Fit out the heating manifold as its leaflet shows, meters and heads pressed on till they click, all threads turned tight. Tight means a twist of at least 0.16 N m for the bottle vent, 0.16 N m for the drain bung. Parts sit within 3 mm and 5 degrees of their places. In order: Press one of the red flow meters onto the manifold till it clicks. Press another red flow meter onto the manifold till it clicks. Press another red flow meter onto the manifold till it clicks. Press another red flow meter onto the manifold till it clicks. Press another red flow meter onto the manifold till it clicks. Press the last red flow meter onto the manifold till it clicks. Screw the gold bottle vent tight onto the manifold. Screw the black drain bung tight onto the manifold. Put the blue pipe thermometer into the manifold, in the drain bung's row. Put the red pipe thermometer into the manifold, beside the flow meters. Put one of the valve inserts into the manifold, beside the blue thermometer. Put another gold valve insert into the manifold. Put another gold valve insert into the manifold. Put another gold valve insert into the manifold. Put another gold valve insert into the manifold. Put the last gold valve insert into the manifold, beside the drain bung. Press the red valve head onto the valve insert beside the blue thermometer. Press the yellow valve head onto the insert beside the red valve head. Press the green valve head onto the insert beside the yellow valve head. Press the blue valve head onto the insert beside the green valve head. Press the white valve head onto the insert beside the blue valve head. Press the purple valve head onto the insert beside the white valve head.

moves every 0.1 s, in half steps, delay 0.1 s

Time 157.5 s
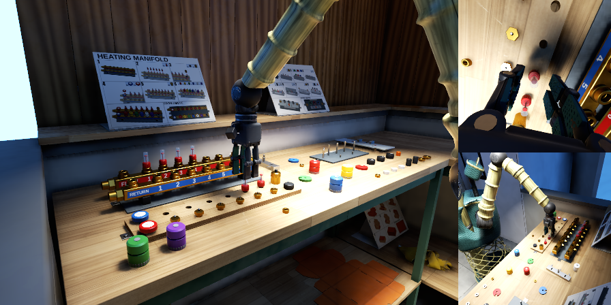C514 R513563447500600500442500581044e577424383

R501516497e486508499
R501502497e496502498
hold
hold
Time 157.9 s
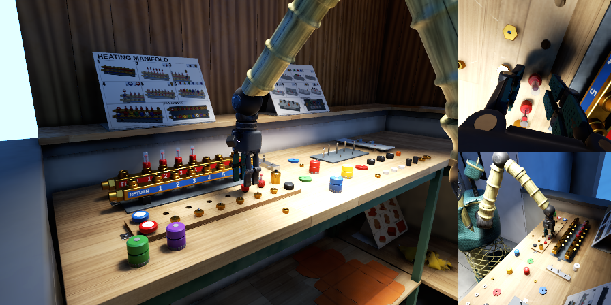C514 R513567447500600500442500581044e574426384

R500508500
R500518500
R500522500
R500520500500500500493
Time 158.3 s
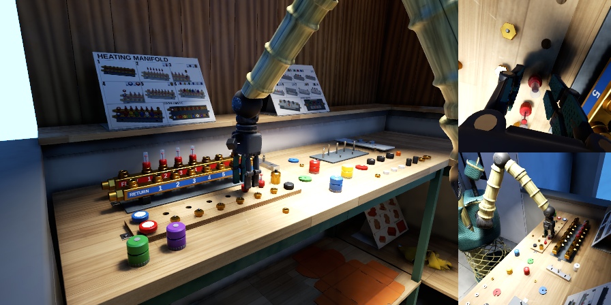C514 R513570447500600500442500581044e573427385

R499512498
R499506498
hold
hold
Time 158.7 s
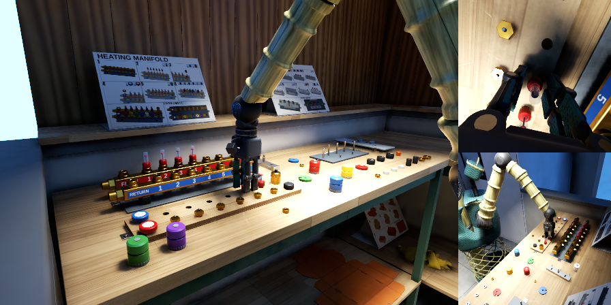C514 R513572447500600500442500581037e571428387

R502500499500500500463
hold
hold
hold
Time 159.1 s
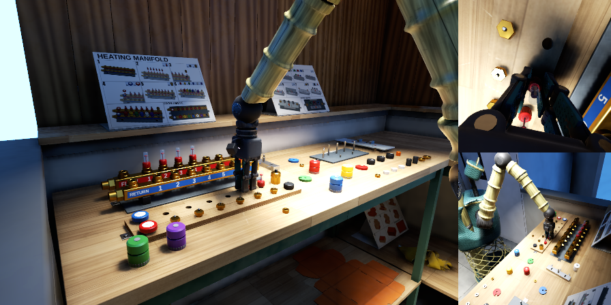C514 R513572447500600500442500581020e571428387

R499496498
R499480498
R498458501
R491432512
R480418525
